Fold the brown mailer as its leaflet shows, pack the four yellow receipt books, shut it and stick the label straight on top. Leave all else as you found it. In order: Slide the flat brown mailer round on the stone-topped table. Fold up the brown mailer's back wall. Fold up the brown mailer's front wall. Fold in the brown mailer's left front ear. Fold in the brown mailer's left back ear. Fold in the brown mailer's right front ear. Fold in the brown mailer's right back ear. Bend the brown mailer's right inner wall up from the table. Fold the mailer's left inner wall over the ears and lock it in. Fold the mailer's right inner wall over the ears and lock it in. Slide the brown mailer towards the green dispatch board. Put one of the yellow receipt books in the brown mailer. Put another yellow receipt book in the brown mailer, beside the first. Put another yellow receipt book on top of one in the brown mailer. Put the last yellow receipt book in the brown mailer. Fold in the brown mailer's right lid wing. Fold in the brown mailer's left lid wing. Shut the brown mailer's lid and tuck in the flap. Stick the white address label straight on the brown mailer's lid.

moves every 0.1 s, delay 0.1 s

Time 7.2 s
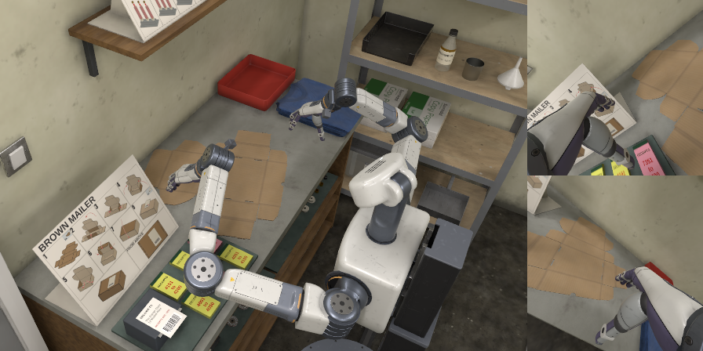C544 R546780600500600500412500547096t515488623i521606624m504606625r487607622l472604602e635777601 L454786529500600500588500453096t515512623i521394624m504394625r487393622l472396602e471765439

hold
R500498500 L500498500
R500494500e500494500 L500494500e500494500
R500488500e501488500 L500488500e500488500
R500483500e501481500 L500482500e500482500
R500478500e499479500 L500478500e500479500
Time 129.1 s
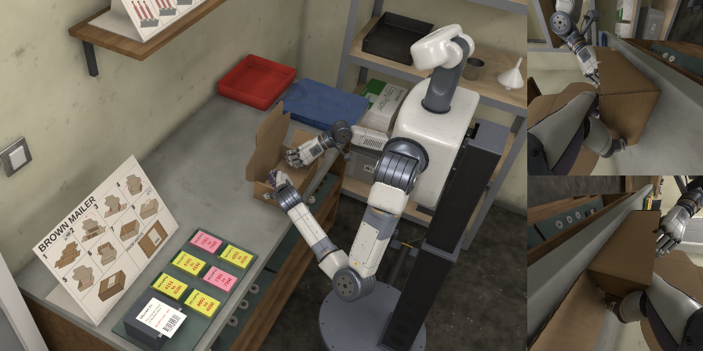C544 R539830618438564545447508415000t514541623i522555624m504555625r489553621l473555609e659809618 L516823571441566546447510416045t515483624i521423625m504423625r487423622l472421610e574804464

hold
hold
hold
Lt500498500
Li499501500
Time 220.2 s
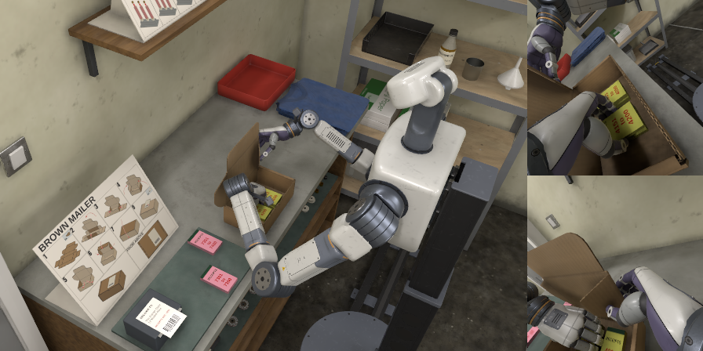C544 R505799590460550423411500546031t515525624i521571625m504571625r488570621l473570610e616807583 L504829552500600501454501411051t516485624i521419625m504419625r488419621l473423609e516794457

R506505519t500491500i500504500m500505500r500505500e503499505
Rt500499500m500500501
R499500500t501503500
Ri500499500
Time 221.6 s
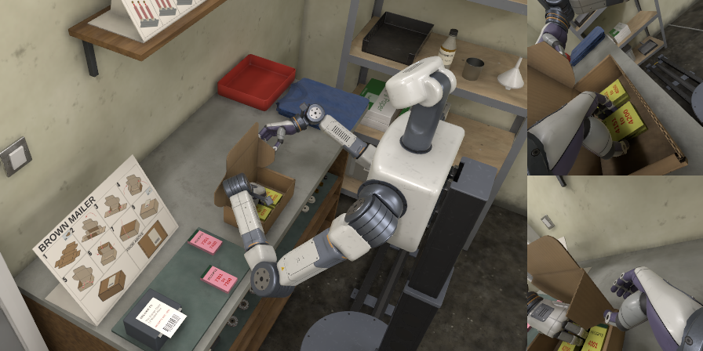C544 R514800600459552425412498547029t515527623i521571625m504571625r488573621l473575610e622806586 L504827552500600500453500412061t516490624i521413625m504414625r488414621l473417609e516794457

R532495491509500503500t500499500i500500501m500500501r500497500l500497500 L500456494500499499500t500502500i500501500m500500501l500497500
R532495486510500503500t500503500i500498500m500499500r500495500l500495500 L500452487499496498500t499497500i500504500m500504500r500502500
R533496483513501503500t500497500i500501500m500501500 L498461476498489494500t500493500i500502500m500501500
R533498479517502503500t500504500i500497500m500498500r500497500l500496500e538502478 L498475466497482489500t500496500i500504500m500503500r500504500l500503500
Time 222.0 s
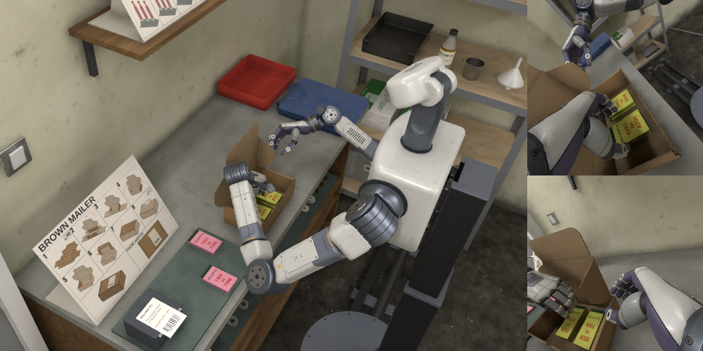C544 R524799596457559432412490547025t516529623i521569625m504569625r488568621l473571610e632807584 L504811549501600500457500410061t515491624i521415625m504415625r488415621l473414609e512790456

R527505470522503501500t499499501m500497500e535503470 L496487459496477486500t500496500m500501500r500504500
R517512461526504499500t500501500i500499500m501500500r500498500e526504463 L494492459496475485500t500491500i500506500m500504500r500504500l500504500
R505516455528505496500t500507498i500496499m500498499e513507457 L489493461497474484500t500499500i500501500m500501500
R496516455528507494500t500501500i500499500m500500501e501508456 L485494464499475483500t500494500i500504500m500503500r500503500l500502500
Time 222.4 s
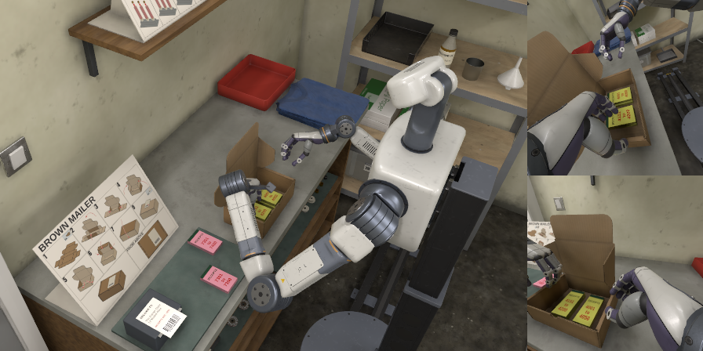C544 R533803582455579459415475545022t515531623i521567625m504568625r488565621l473568610e646809568 L502805532523597498491501400049t515483624i521420625m504418625r488420621l473419609e515791440

R485513456527508492500t500507499i500495499m500498500e483510455 L481494468500476482500t500502500i500502500m500503500
R477510457526509490500t501512496i500493498m500496499e469510465 L480494470502477481500t500496500m500501500r500502500l500502500
R469510461525508488500t500498501i500501500m500499500e454509480 L479495472504477481500t499500500
R466514467523508485500t499492502i500503501m500499500e445506497 L478496474506477481500t500494499i500503500m500501500r500502500
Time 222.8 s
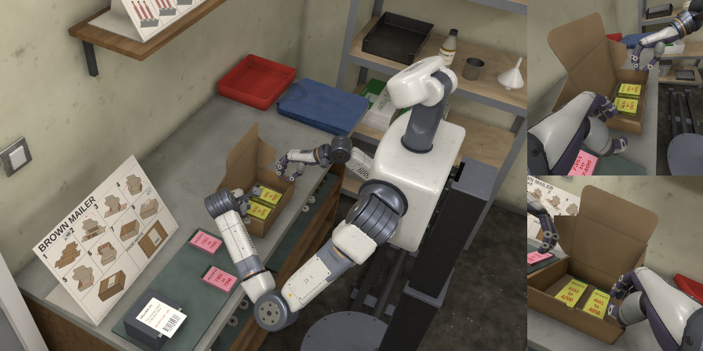C544 R525808567464593494416471545009t516539621i521561624m504565624r488565621l473568610e635812555 L495802520545588511523501403046t515481624i521422625m504419625r488422621l473420609e519791429

R466524484516505485500m500500501e449502519 L478497478507476482500t500501500i500501500m500501500
R469535501509503487500t500495501e459497539 L478498481508476482500t500495500i500503500m500502500l499501500
R480536511503502492500e479494543 L479499486508476484500t500503500i500501500m500504500
R491527508e493494534 L480500493509475486500t500503500i500499500m500503500
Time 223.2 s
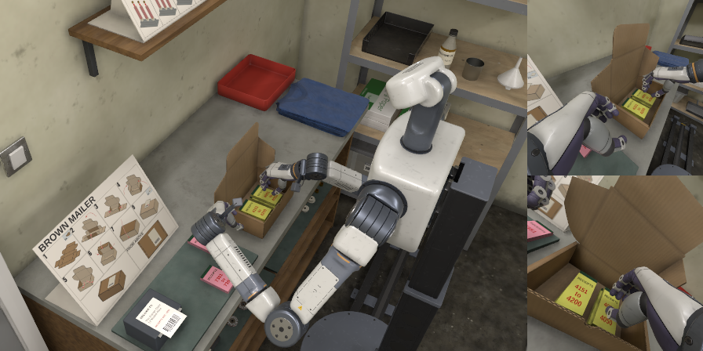C544 R514820565481598510414479546021t515529624i521565625m504565625r488565621l473568610e619812566 L487800514558573536553500415040t515478624i521425625m504422625r488423621l472422609e526794422

R499519502500500500500e503497519 L474500504510475489500i500499500r500499500l500499500
R501517499e506499508 L464501513510475490500t500503500i500498500m500499500r500498500l500498500
R500517499 L455502522509478492500
R500520501 L452503528507481494500t500503500i500498500m500498500r500498500l500498500
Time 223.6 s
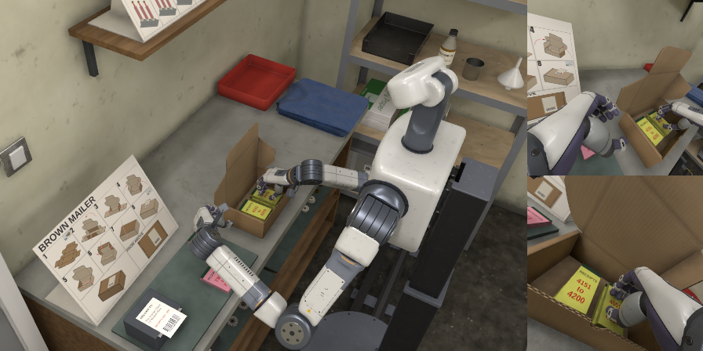C544 R514824565481598510414478546018t514531623i521565625m504565625r488565621l473568610e620811571 L474800518551559563578500437045t515483624i521423625m504423625r488422621l472420609e530798426

R499521502 L450505533507484496500
Rt502495502 L451505535506486496500
Rt503493503 L464505526504491497500
Rt503491504 L480504514502495499500
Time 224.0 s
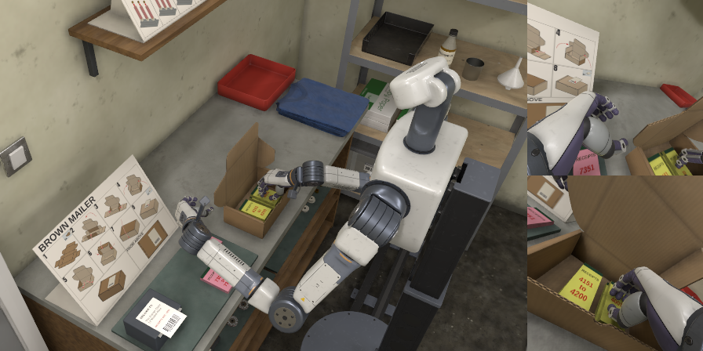C544 R514825565480598509414478546016t513534622i521565625m504565625r488565621l473568610e620811571 L458800531542550576588500452049t515485624i521422625m504421625r488421621l472419610e525799440

Rt504490504
Rt504489504
hold
Rt505487504
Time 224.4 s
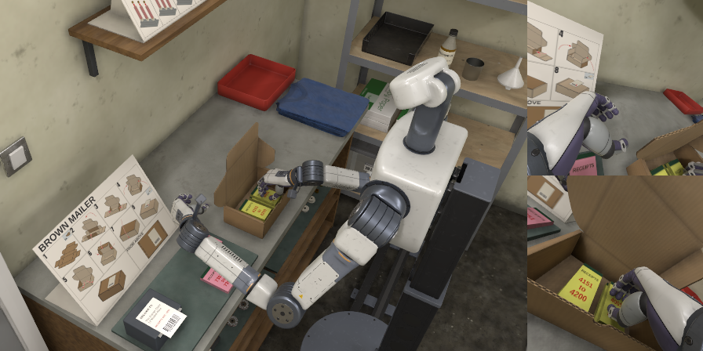C544 R514825565480598509414478546016t513534623i521565625m504565625r488565621l473568610e620811571 L457800531540550577589501453049t515485624i521422625m504421625r488421621l472419610e525799440

Rt505487504
Rt505486504 L495503503
Rt505485504 L493504504
Rt506484503 L493504504
R498522502t506484503
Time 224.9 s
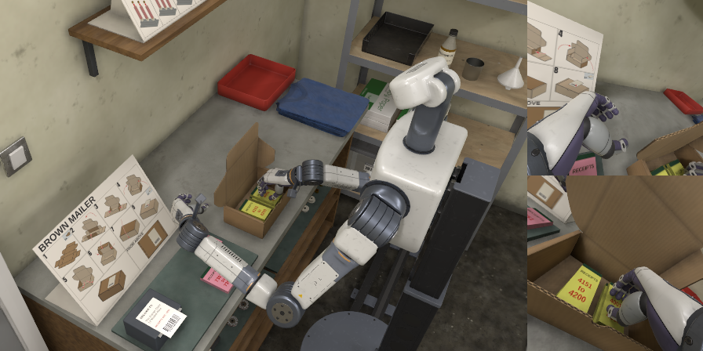C544 R514824565480598509414478546017t514533624i521565625m504565625r488565621l473568610e620811571 L456801532540550577588501453049t515485624i521422625m504421625r488421621l472419610e525799441

Rt506483503 L496503502
hold
Rt506483503
Rt506482503 L498503504
Rt506481503 L509503515
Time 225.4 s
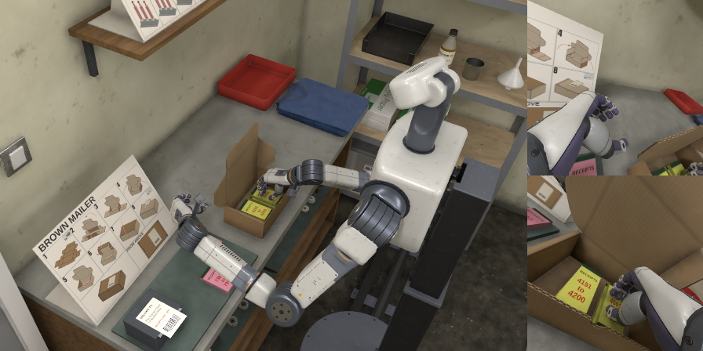C544 R514824565480598509414478546018t514532624i521565625m504565625r488565621l473568610e620811571 L456801532540550577588501453049t515485624i521422625m504421625r488421621l472419610e525799441

L523503523499500499500
Rt507480503 L533503514
Rt507480502 L536503499t500503500i500497500m500497500r500497500l500497500e528513487
L537505497e530512488
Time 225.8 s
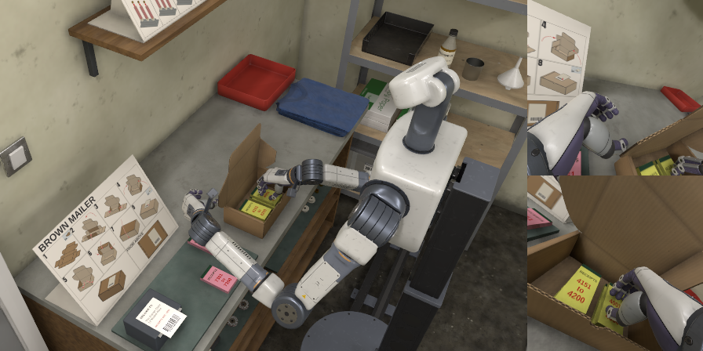C544 R514824566480598509414478546019t515531624i521565625m504565625r488565621l473568610e620811571 L468801536540551576589500454049t514484624i521421625m504421625r488420621l472418610e532803439

Rt506480502 L536504507i500498500m500498500r500498500l500499500
L530500521501501498500t501505501
L523497529501501496500t502502501r500503500l500503500
Rt507481503 L513496526501500493500t502496500i500503500m500501500
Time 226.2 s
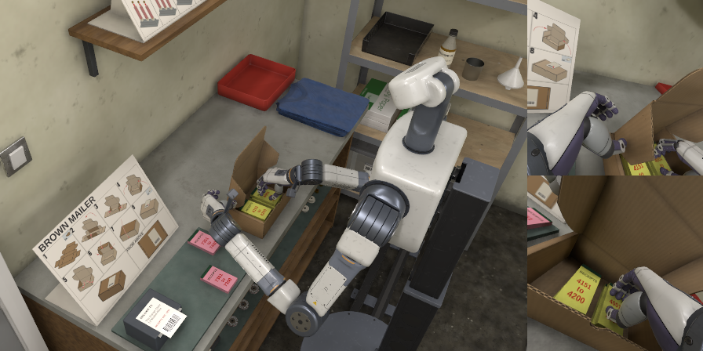C544 R514824566480598509414478546020t515530623i521565625m504565625r488565621l473568610e620811571 L481801541541549577588499453051t513485624i521419625m504419625r488419621l472418610e540806440

L505496518502500491500t503489499i500506500m500503500r500505500l500504500
L501497512502500491500t503479496i500511499m500506499l500503500
L499497510502499491500t503478495i500512498m500507499r500505500l500505500
L499497510502499492500t503477493i500513497m500508498r500505500l500505500
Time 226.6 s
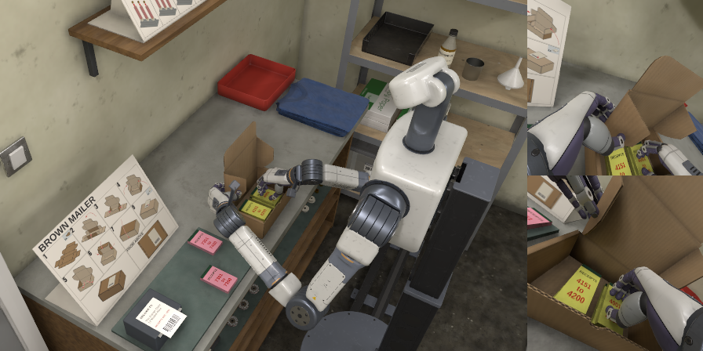C544 R514824566480598509414478546020t515530624i521565625m504565625r488565621l473568610e620811571 L484799545546543578588491453032t514472623i521426625m504423625r488423621l472421610e539807443

L498497510502499493500t502490497i500509498m500504499
L497497509501500494500t502492498i500511498m500505499r500504499l500504500
L497497509501500495500t502493498i499511498m500505500r500505499
L497497508501499495500t503491497r500505499
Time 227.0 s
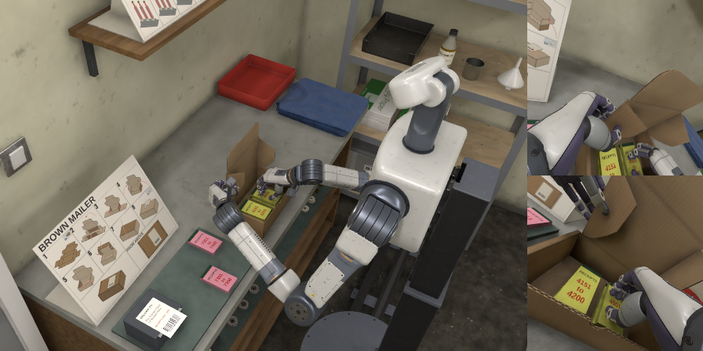C544 R514824566480598509414478546020t515530624i521565625m504565625r488565621l473568610e620811571 L484797548549537579587483454011t514459619i521436623m504431623r488429621l472428610e538807447

L497497507502499494500t503491497m500503500r500504500
Rt507480503 L496497506502499494500i500506498r500504500
L496497506501500495500t502489496i500511497m500507499r500505499l500506500
L496496506501500496500t503488496i500512497m500508499r501506499l500507500
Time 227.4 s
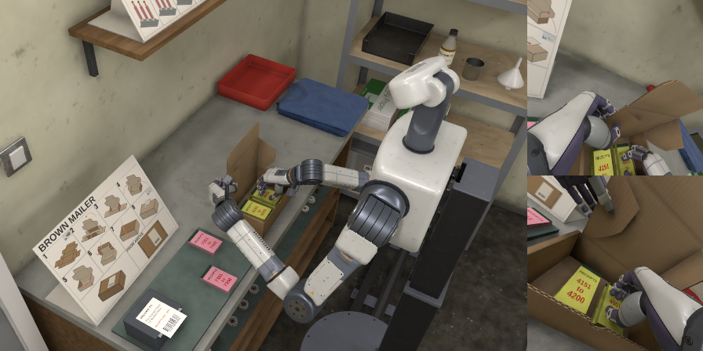C544 R514824566480598509414478546020t515530624i521565625m504565625r488565621l473568610e620811571 L484795550550533580587478455005t514456619i520438623m504434623r487431621l472428610e538807449

L496497507501500496500t504487495l500502499
L497497507t506484494i500512496m500507498l501503499
L498497507t507483493r500505499
Rt508480503 Lm501507498l501502500
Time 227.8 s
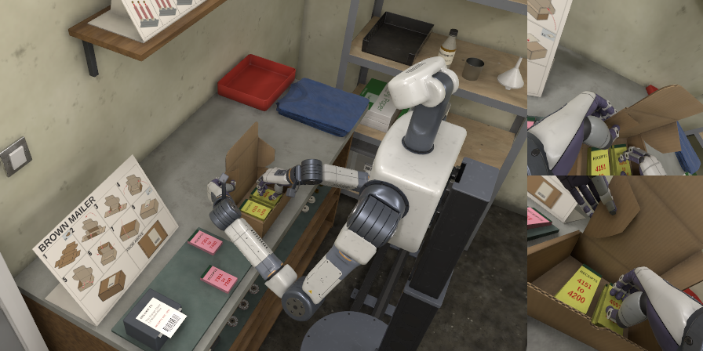C544 R514824566480598509414478546020t515530624i521565625m504565625r488565621l473568610e620811571 L483794551551530580586475455003t511456620i520441623m504436624r488433621l472431609e537806450

L499497506t508483492i500512496m501508497
hold
Lr500506498
Lt509482493m500509497
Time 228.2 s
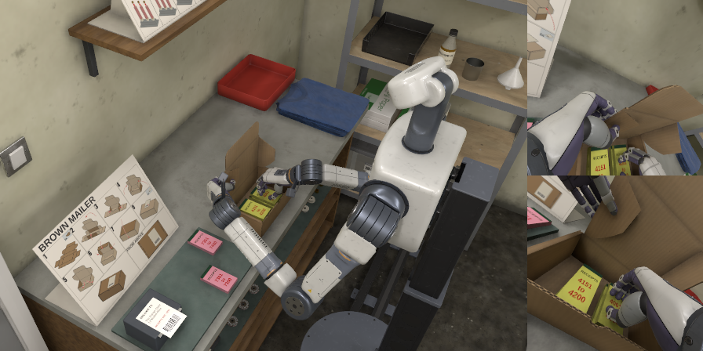C544 R514824566480598510414478546019t515531623i521565625m504565625r488565621l473568610e620811571 L483794552551530580586475455002t511456620i521441624m504437624r487433621l472430609e537806451

hold
Rt508479503
Lt510481491i499513495l500502500
hold
Rt509478503 L499499504
L498501503
R501509499500501499500e502500500 L497503502t511482492m501510496
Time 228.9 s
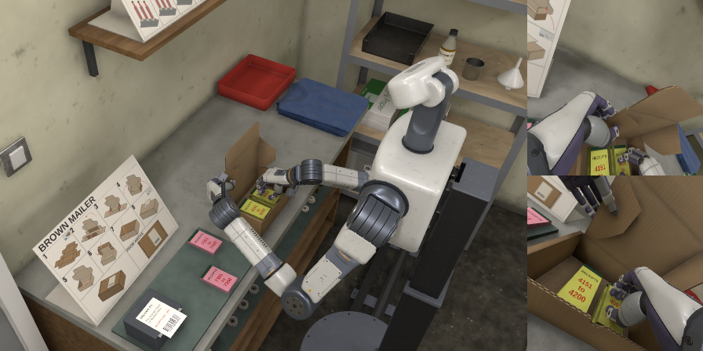C544 R514824566480598510414478546019t515531623i521565625m504565625r488565621l473568610e620811571 L483794552551530580586476455002t511456621i520441624m504437625r487433621l472430609e537806451

R500487500500503499500e489497510 L496504501
R500464496501503503500t507477503e485496511 L496505501
R504446492502501509500t500493501e489497505 Lt510481491l499502500
R508440487501499513500t493513499e494499498 Ll500502500
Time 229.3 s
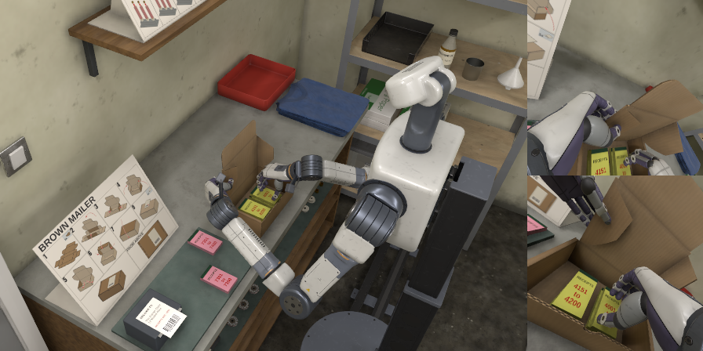C544 R513816565479597511415477548040t523510627i521565625m504565625r488565621l473568610e616810574 L481795552551529581586476454002t514457621i520441624m505438624r487435620l472432609e536806451

R508440486500498515500t493517498e491497506 L502503499
R502442488498497514500t495489499m500501500r500502500l500502500e481493514 Li500512496l501503500
R496442492496497511500t498505498i500502500m500502500e469490514
R490442495494496508500t499503499i500506501m500506500r500506500l500505500e457483520
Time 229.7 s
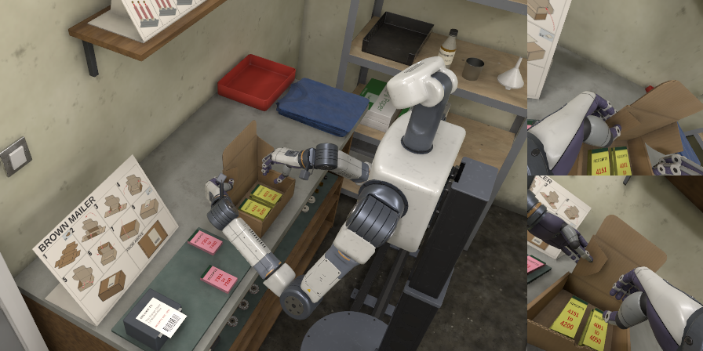C544 R514790560460591509420461546036t515515626i521565625m504566625r488566621l473569610e609808578 L481795552551530581586476454002t514457622i521441624m505438624r487435620l472433610e536806451

R486442497493496507500m500505500e450477524
R482444499493495507500t500497499i500508500m500508500r500508500l500508500e451473525
R478446501493495507500e455469525 Lm500509495r500503499
R471450504494495509500t500491500i500509500m500509500r500508500l500508499e464471520
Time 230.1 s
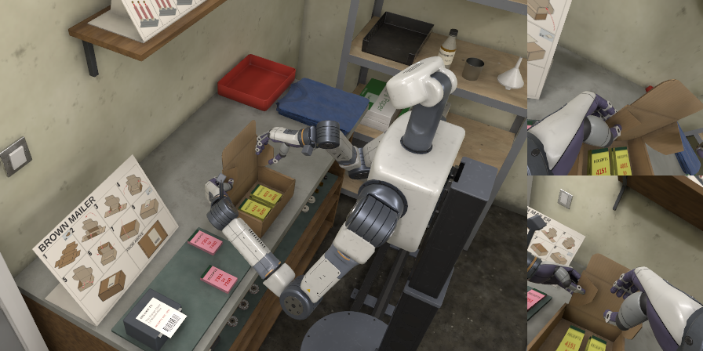C544 R509770559452588499421457545037t515521625i521573626m504573625r488574621l473576610e595801585 L481795552551530581586476454002t515457622i521441624m505438624r487435620l472433610e536806451

R463458508495495512500i500506500m500506500e476479512
R455467511496494514500t500492500i500508500m500508500r500508500l500505500e486488506
R451476515497494514500e492492505
R458485515498496511500l500503500e495494504
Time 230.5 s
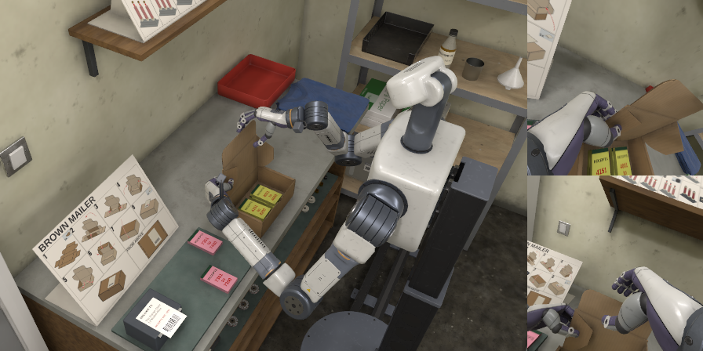C544 R490752563438578489426446541057t515511625i521583625m504583625r488583621l473584609e582791592 L481795552551530581586476454002t515457622i521441624m505438624r487435620l472433610e536806451

R477494509499498507500l500503500e499498502
Lt507481491m500509495l499502499
R500502500500500501500
hold
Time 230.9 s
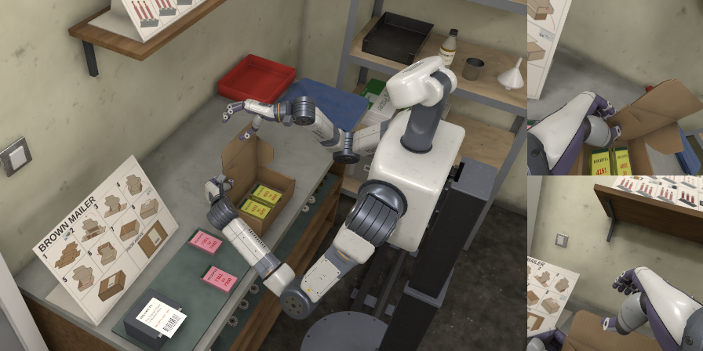C544 R485750565433574487429442540059t515510624i521584625m504584625r488584621l473587609e582790593 L481795552551530581586476454002t515457622i521442624m505439624r487435620l472434609e536806451

R497502502t500499500
R483504507500500501500
R469508512500499503500
R472514510500499503500
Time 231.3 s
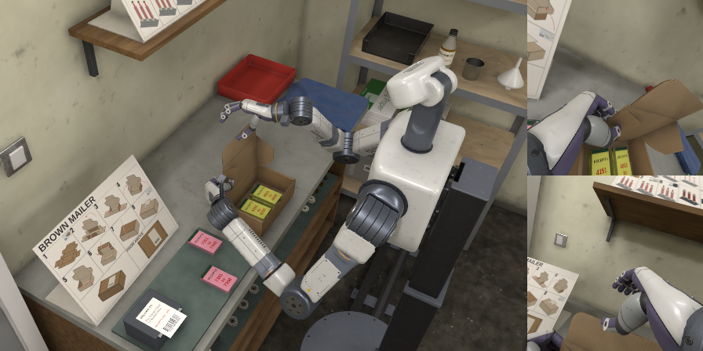C544 R479752567432573487429441540059t515509624i521584625m504584625r488584621l473587609e581790593 L482795552551530581586476454002t515457622i521441624m504439624r487435620l472434609e536806451

R487517504
R506514496500500501500
R519510490500500501500
R524512487
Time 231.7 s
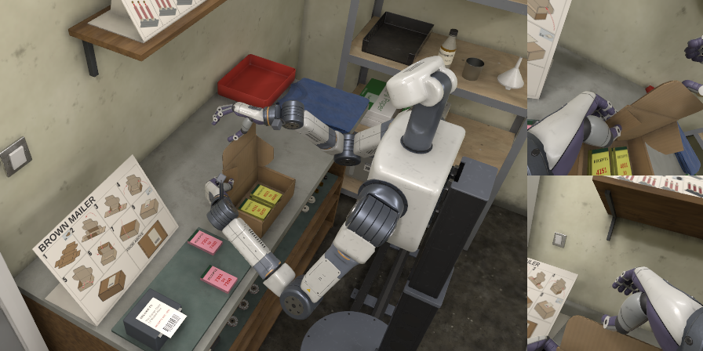C544 R478756567431571487431440539053t516516624i521584625m504584625r488584621l473587609e584793591 L482795552551530581586476454002t514458622i521442624m504439623r487436620l472434609e537806451

R523517487499500498500t498492500e519513497
R519524489496500492500t498488500
R514529491491499486500t497483500
R508529496486498481500t496483500
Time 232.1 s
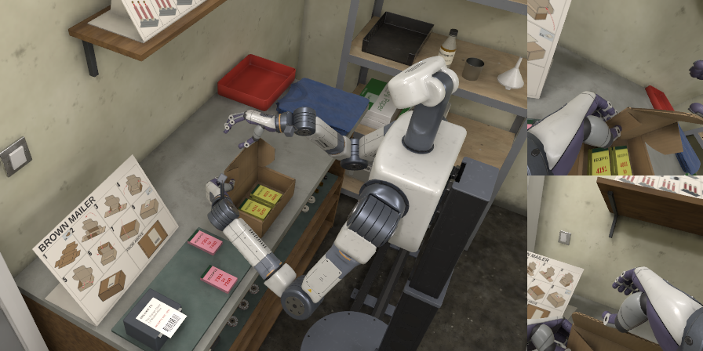C544 R487762562437576482426448543056t517513624i521584625m504584625r488584621l473587609e589796590 L482795552551530580586476454002t514458622i521443624m504439623r487435620l472434609e537806451

R504526499481497479500t497488499e494497501 Li500509496m500509496r501502500l500502500
R502526501479497477500t497490499e492489512
R500526503479498476500t497491500l500499500e490487512
R498525503481499475500t498492500e487487507 Li499507497r500503500
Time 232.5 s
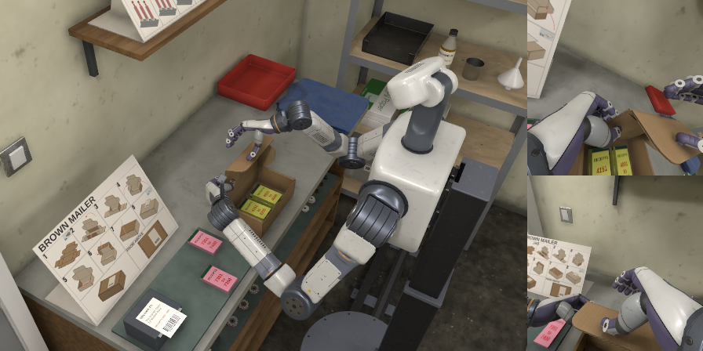C544 R489770561458582461415479549060t515509624i521584625m504584625r488584621l473587609e587794591 L482795552552530580585476454002t514459622i521444623m504440623r488435621l472433609e537806451

R499523502482499473500t498499500i500497500m500497500r500497500l500497500e485484509 Lt508478490
R500521500484499473500t499503500e483482509
R501518500486500474500t500505500i500495500m500495500r500495500l500496500e483482508 Lr500504499
R502517499489500478500t499505500e486487504
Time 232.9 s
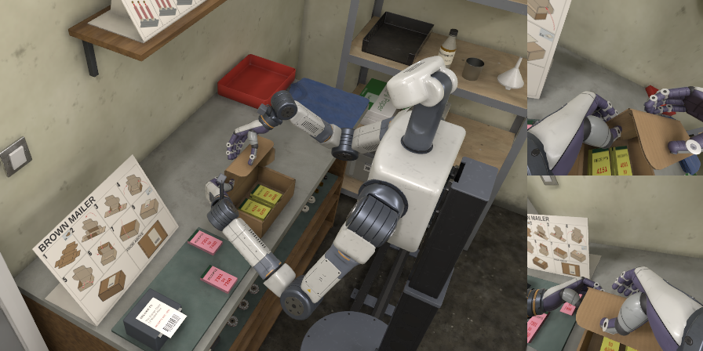C544 R490779560487579441415521548057t516509624i521581625m504581625r488582621l473583609e581788595 L482795552552530580586476454003t514459622i521443624m504440623r488436621l472433609e537806451

R501515500493500484500t499505500i500495500m500495500r500495500l499496500e492490506
R500514500t499505500m500499500r500500501e500497504
R500514501500500499500l500501500
R500512500501500502500t499502500l499500500 Ll499502500
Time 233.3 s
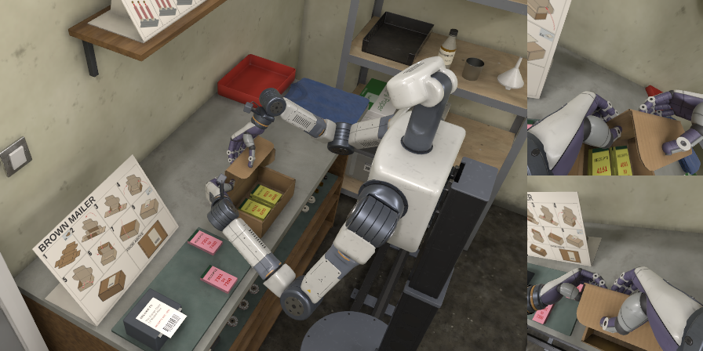C544 R491783560500575434420540545052t517511625i521576625m504579626r488582622l473581609e578784597 L482795552552530580585476454003t514459622i521444623m504440623r488436621l472433609e537806451

R500507500t499507499i500496499m500497499r500498499
Rl500499500
Rt498506500l500499500 Li500506498
Ri500498500m500497500
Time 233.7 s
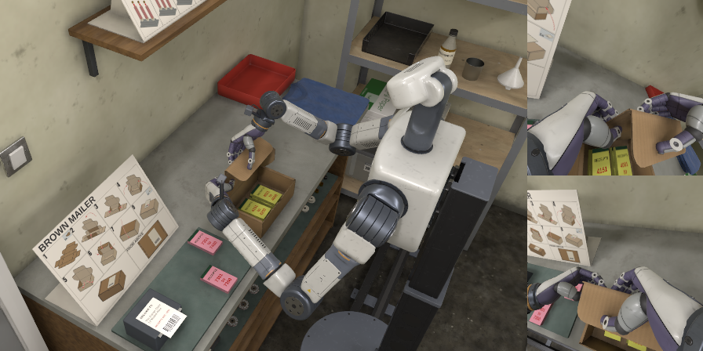C544 R490785560500575434420539545050t517512624i521575625m504579625r488581621l473581609e579785597 L482795552552530580585476454003t514459622i521444623m504440623r488436621l472434609e537806451

hold
Rl500499500 Ll499503500
L500502502
L502502502499500500500
L503502501t504489496i500503499m500504498r500502499l500501500
L504502501499501500500t500501500i500501500m500501500r500501500l500500499
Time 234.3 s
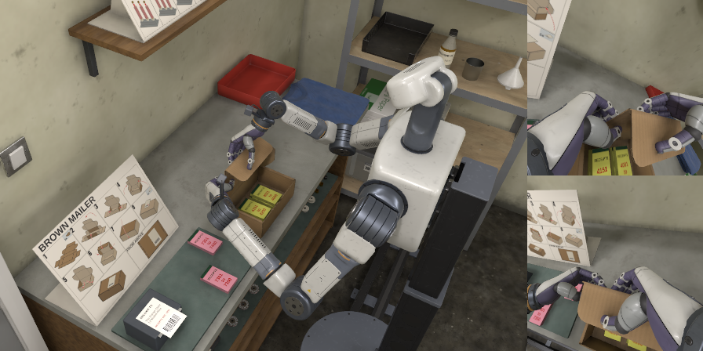C544 R490785560500575434420539545049t517513625i521575625m504578625r488581621l473580609e579785597 L482795552551530580586476454003t514459622i521443624m504440623r488436621l472434610e537806451

L504502501498502501500t500502500i500498500m500498500r500498500l500498500
Rt499506499r500498500 L504502502498502502500t500504500i500496500m500497500r500496500l499496500
Rt499507499r499500500 L502503499498502504500t500501500i500498500m500499500r500498500l499498500
L499505494498502507500t501502500i500498500m500498500r500498500l500498500
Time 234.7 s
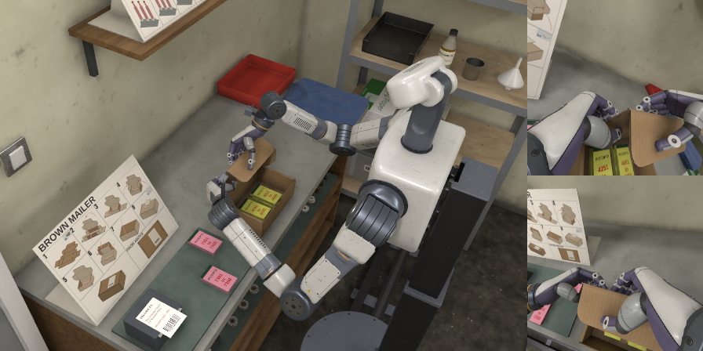C544 R491785560500575434420540545049t516511624i521573625m504577625r488580621l473580609e579785597 L483796552553533579585478452010t514463623i521440624m504436623r488433621l472430609e536806450

Ri500499500 L494508488497501513500t501515501i500487501m500488501r500490500l500491500
Rr500499500 L490513482496501520500t501519501i500484501m500486501r500489500l500492500
L484512472496501520500t501518501i500488501r500492500
L479510461496501514500t501508500i500496500m500499500r499500500
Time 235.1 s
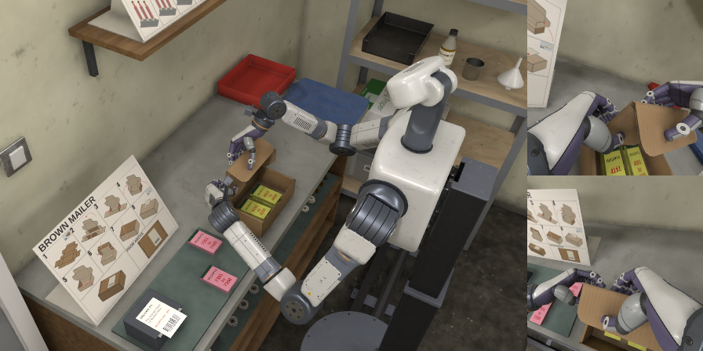C544 R491785560500575434420540545048t516512624i521573625m504577625r487580621l473580609e579785597 L481800546546545576587494451039t515479624i521426625m504424625r488423621l472423609e537805443

R505503498504500506500 L481500452495498510500t500500501i500501500m500503500r500503500l501501500
R515507492511500514500 L492491447491495512500t500497500e507493461
R525511487517499519500 L503484447487493517500t500496500m500499500r500502500e514493459
R529514484520498519500 L506482450485491521500t500490498i499504499m500501500l500501500
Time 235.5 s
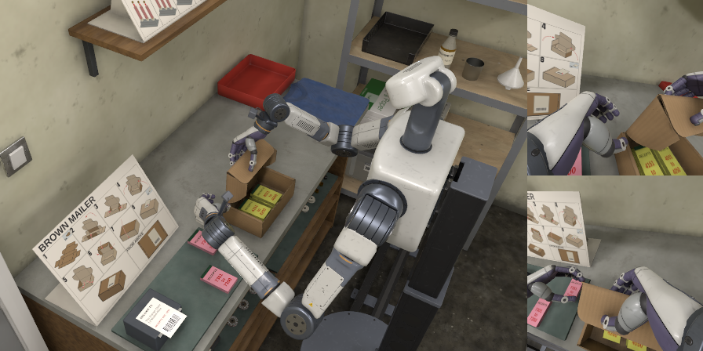C544 R494787558492580441416527548048t517512624i521573625m504577625r487580621l473580609e586789598 L474799527534559573589505454041t515482624i521426625m504426625r488425621l473423609e538803428

R527518484520498514500t499503500m499500500 L500485456486489523500t500497500i499502500m500500501r500502500l500502500
R522523486520499508500t499500500m500499500 L490491461487487524500t501490498i500505499m500503499
R518527488520500502500t500498500i500502500m500502500r500502500l500503500 L484495468489486524500t500502500i500499500m500499500r500503500l500503500
R515530488520500500500t499499500i500503500m500502500r500503500 L481497472490485525500t500493499i500504500m500502500
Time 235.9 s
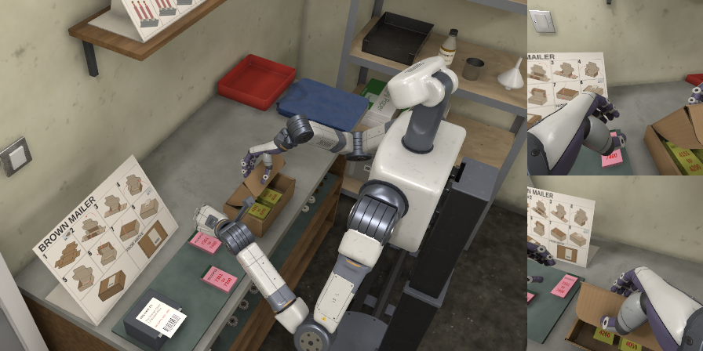C544 R503793553480591463413501550052t517509624i521573625m504578625r487580621l473580609e594794598 L471795510501577563590527466030t516473623i521430625m504427625r488427621l473425609e546801418

R513529490518500501500 L482497476491485525500t499501501i500502501m500503501r500504500l500504500
R509525492514500502500t499501500i500503500m500501500r500504500l500503500 L482498477492485525500
R507523495511501504500t499499500i500512500m500506500r500507500l501504500 L481499476492484525500t500501501i500503500m500505500r500504500l500504500
R505522497509501507500i500514500m500506500r500504500 L479501474492484525500t500501501i500501500m500501500
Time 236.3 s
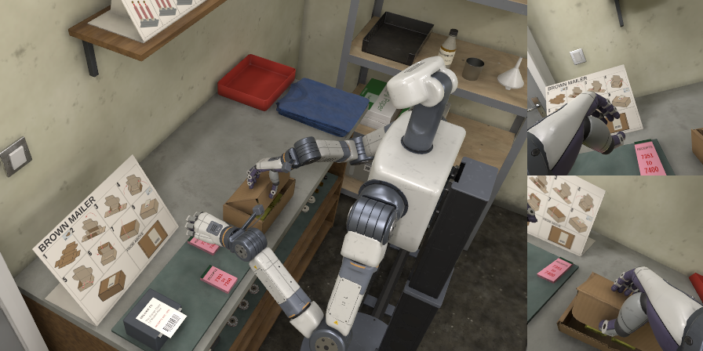C544 R507802550479596483413490549062t516503624i521577625m504583625r487583621l473583609e595795596 L464794501467578553584550478028t515473624i521431625m504429625r488431621l473429609e555804420

R506519497506500506500t499496500i500517499m499510500r500507500l500507499 L479502469492485524500t501491498i500505499m500502499
R506513497502500502500t498497501i500507500m499508501 L479503460492487523500t500499500i500501500m500503500
R506509496499500493500t498496500i500504500m499509500r500506500l499505498e496500498 L483503452493490521500t500493498i500504499
R505508495498501483500t499498500m499505500r500504501l499504498 L491504446495494519500t499503501i500499500
